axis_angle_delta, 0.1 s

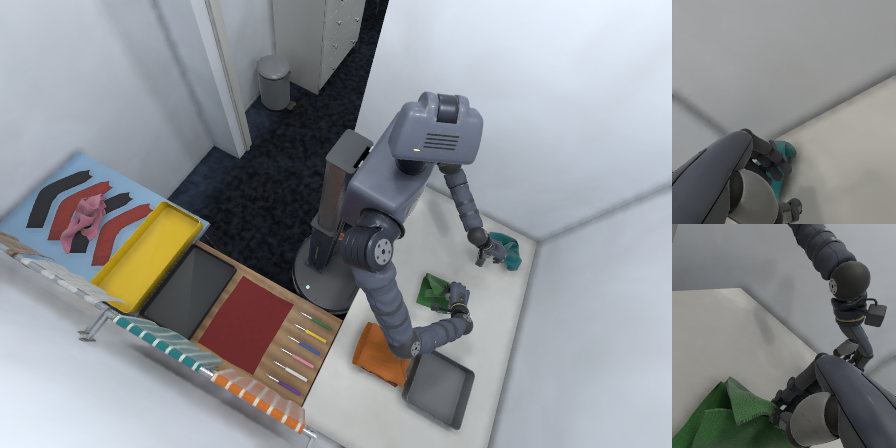R 461 7 876, -5 27 -96, -16 95 27, 0, tips 17 38 124, 22 52 126, 4 48 125, -13 47 122, -27 49 109. L 574 232 887, 24 8 -97, -92 -31 -26, 28, tips 15 -25 125, 21 -69 125, 4 -68 125, -12 -68 122, -27 -71 109. Base. Camera 48 -497 2085, -10 38 -92, 85 51 12

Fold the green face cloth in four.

right position: 0.1 -1.1 -0.7; rotation: 0.97 0.10 -0.23 2.2; thumb: 0.5 4.4 -2.7; index: -0.5 -3.0 -1.6; middle: 0.2 -1.2 -0.7; ring: 0.0 0.0 0.0; little: 0.0 0.0 0.0
left gripper: 2.8; thumb: 0.0 0.1 0.0; index: 0.0 0.0 0.0; middle: 0.0 0.0 0.0; ring: -0.1 0.0 0.0; little: -0.1 0.0 0.0
base: 0.0 0.0 0.0
